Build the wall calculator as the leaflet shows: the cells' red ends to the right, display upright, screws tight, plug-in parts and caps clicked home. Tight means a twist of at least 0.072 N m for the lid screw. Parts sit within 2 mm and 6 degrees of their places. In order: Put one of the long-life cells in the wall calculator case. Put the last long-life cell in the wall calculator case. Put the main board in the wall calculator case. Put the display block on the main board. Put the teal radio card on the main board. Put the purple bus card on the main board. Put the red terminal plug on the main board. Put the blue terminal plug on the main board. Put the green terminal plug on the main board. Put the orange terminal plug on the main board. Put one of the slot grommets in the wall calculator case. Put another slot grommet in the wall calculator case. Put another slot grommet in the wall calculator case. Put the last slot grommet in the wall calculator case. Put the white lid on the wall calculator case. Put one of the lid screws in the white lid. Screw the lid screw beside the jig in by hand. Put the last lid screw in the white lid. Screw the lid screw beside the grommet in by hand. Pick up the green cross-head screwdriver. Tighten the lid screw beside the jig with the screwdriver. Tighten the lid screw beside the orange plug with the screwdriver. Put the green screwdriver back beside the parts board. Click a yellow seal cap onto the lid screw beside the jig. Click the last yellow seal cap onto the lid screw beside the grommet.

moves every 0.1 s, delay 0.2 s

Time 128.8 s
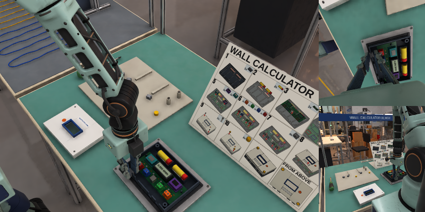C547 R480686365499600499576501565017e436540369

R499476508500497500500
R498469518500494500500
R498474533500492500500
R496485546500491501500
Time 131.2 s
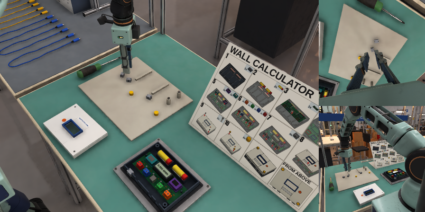C547 R470677467499600499515501599023e422562410

R500500499
hold
hold
hold
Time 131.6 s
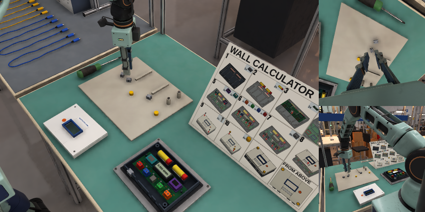C547 R470678467499600500515500599023e423562410

R500507500
R500515500
R500522500
R500523500
R500519500
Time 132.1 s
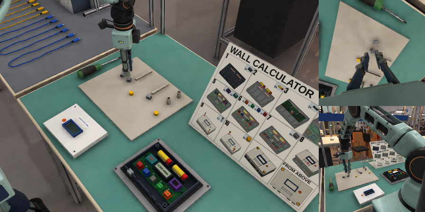C547 R470681467499600500515500599023e423564411

R500512500
R500505500
hold
hold
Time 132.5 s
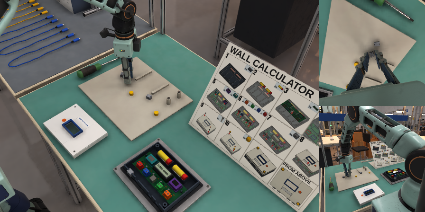C547 R470689467499600500515500599023e425568413

R500500500500500500477
hold
hold
hold
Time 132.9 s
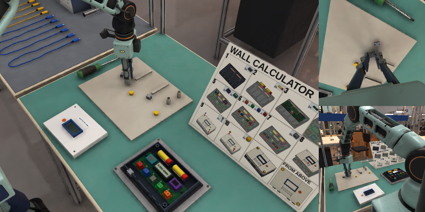C547 R470690467499600500515500599017e425568413

hold
hold
hold
hold
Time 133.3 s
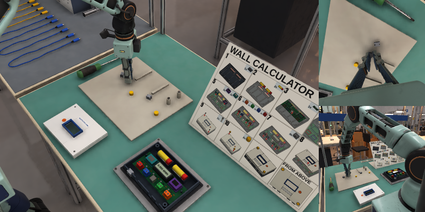C547 R470690467499600500515500599011e425568413

R500493500
R500485500
R500472496500503500500
R501464489500506500500
R504464475500508500500
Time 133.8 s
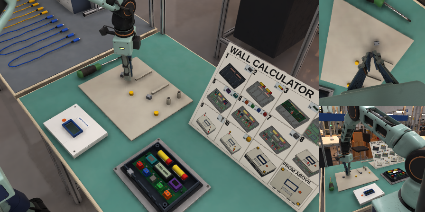C547 R471685467499600500516500599011e424566412

R506474461499509500500
R508485451499509501500
R507495449499509501500
R508500448499510500500
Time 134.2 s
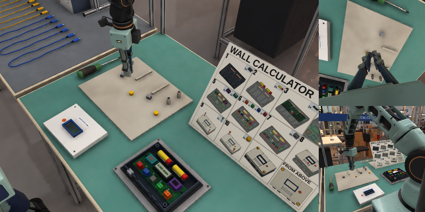C547 R472672455500600501527499596011e421554404

R508500449500509500500
R508499447500509500500
R508499447499510501500
R508500447499510501500
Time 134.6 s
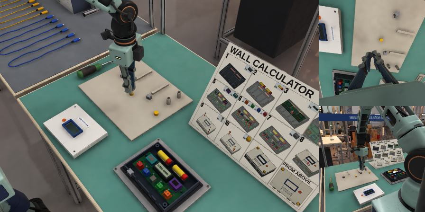C547 R476671432500600501540499591011e422545394

R508500449499509500500
R507500449499509500500
R508500448499509500500
R508500448500509500500
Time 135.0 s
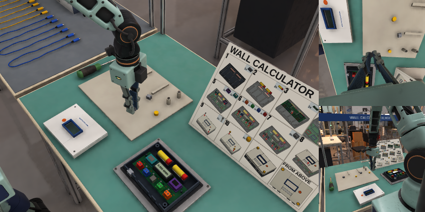C547 R479671409500600501553500585011e423539385

R508500448500510500500
R508500448499510500500
R508501449499509500500
R506505450499509500500
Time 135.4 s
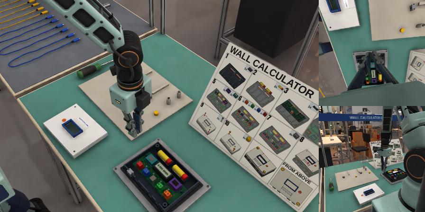C547 R483671387500600501565499576011e426536375

R504510452500509501500
R502516461500507500500
R500520472499504500500
R497518484
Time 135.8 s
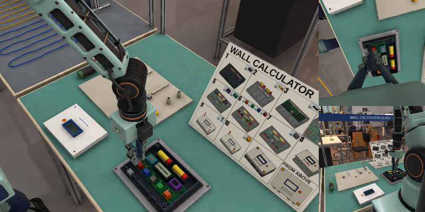C547 R485674366499600501575500567011e430535368

R498512493
R499506497
hold
hold
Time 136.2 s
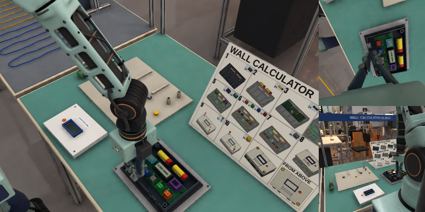C547 R485681359499600500576501565011e436538365

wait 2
R500503500
R499506499
R499506499
R499505500
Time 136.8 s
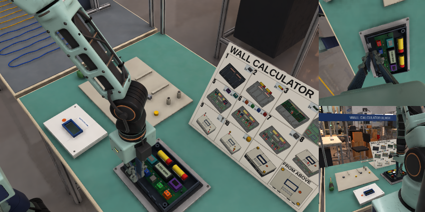C547 R485682359499600500576501565011e437539365

hold
hold
hold
hold
R499502501
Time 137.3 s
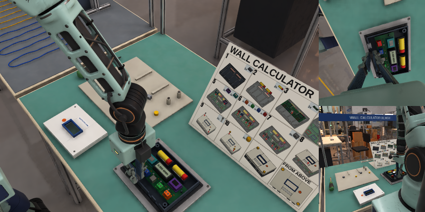C547 R484683359499600500576500565011e437539365

hold
hold
R500501501
R501500501
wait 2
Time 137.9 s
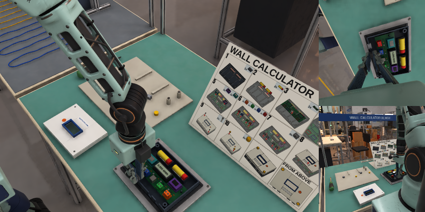C547 R484683359499600500576501565011e438540366

R501500500
R501500499
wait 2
R500500500
R499500500
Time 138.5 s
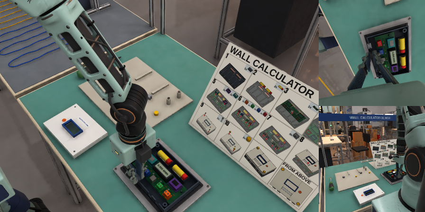C547 R485683359499600500576501565011e438540365

hold
R499500500
hold
R500500501
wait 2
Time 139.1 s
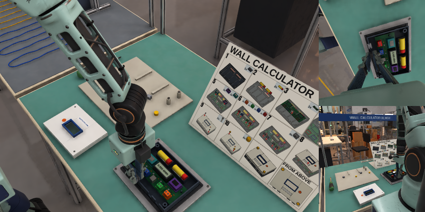C547 R484683359499600500576501565011e438539365

hold
R500504500
R500508500
R500508500
R500505500
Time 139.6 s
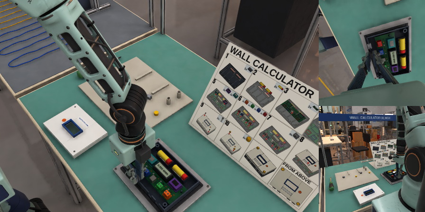C547 R484684359499600500576501565011e438540366

R500503500
R500501500
hold
hold
R500500500
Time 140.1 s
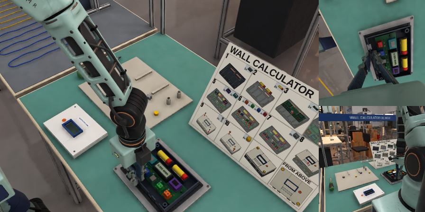C547 R484686359499600500576501565011e440541366

R500499500500501500514
R500499500500501500506
hold
hold
R500499500
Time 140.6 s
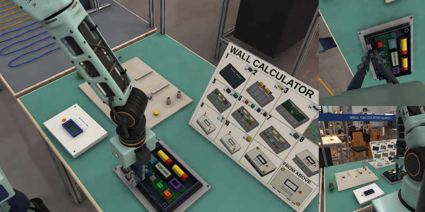C547 R484686359499600500577501564022e440541366

R500494500
R500486502500499500500
R501476511500498500500
R502470523500497500503
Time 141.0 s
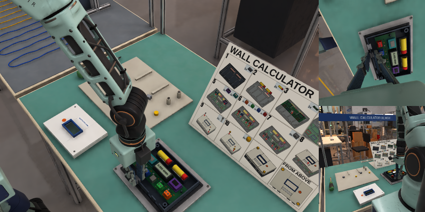C547 R484685359499600500577501564017e439540366

R503477538500496500503
R504489548500495500497
R504497554500495500500
R504500555500495500500
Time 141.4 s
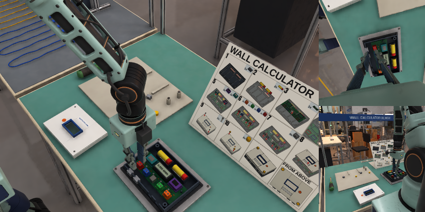C547 R485674368499600501574500568020e431536369

R504500557500494500500
R504501556500494500500
R504501554501495500500
R504500554501495500500
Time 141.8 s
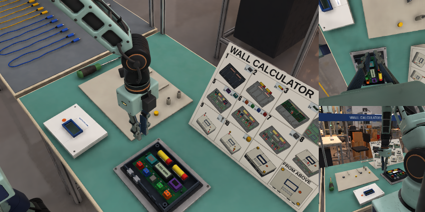C547 R487674392499600500568501573015e429539379

R504500554501494500500
R504500555501494499500
R505501555501495499500
R504502553500495500500
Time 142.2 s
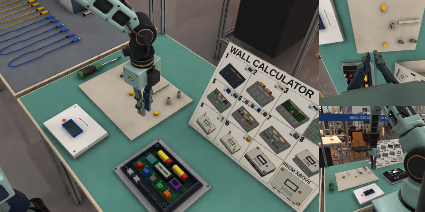C547 R488674416499600500562501579016e429545390

R503505547500495500500
R502508538501496500500
R502509522
R501510508
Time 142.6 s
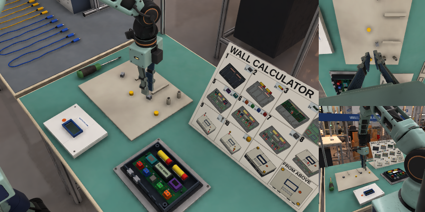C547 R490675438499600499555502583015e430555400

R501507502
hold
R500500500
hold
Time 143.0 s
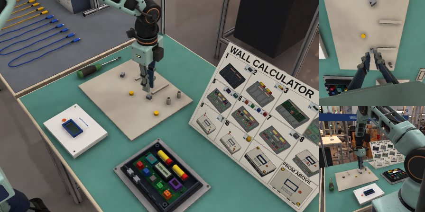C547 R490679444499600500554501584015e431560403

hold
hold
R500507500
R500514499500500499500
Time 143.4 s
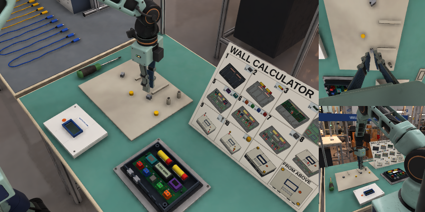C547 R490679444499600500554500584015e431559403

R500521499
R499523500
R500518500500501500500
R500511500
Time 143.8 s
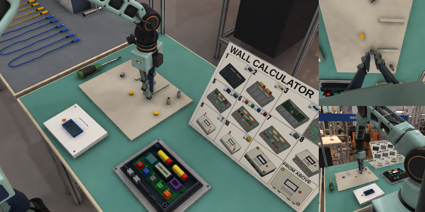C547 R490685444499600500554500584016e432562404

R500505500
hold
hold
R500500500500500500485
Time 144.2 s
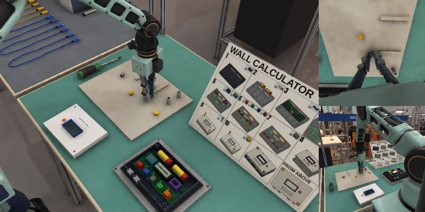C547 R490690444499600500555500584015e433565405

hold
hold
hold
hold
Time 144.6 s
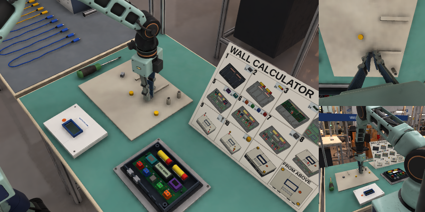C547 R490690444499600500555500584012e433565405

hold
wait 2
R500493500
R500485499
R500473494500501500500
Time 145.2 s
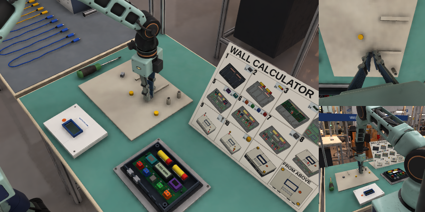C547 R490690444499600500555500584011e433565405

R501465488500502500500
R502466474500503500500
R503476461499504500500
R503487453500505501500
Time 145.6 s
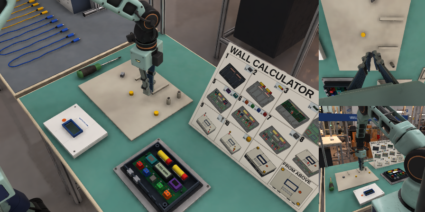C547 R490679442500600501556500583011e431558402

R503495449500505501500
R504499449499504501500
R503500449499504500500
R503500448499504500500
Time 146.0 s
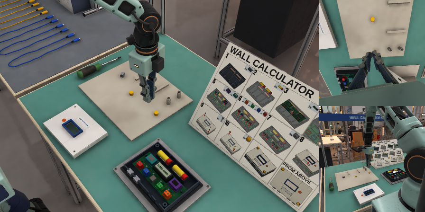C547 R492672422500600501561499579011e430548392

R503499448499504500500
R504500449499504501500
R504500448500504500500
R504500448500504500500
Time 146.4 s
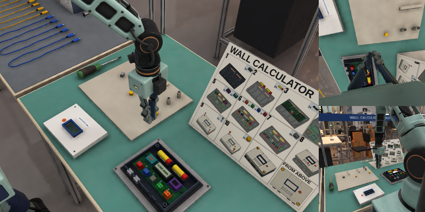C547 R493672400500600500566500575011e431542382

R503500449500504500500
R503500449499505500500
R503501448499505500500
R502504450500504500500
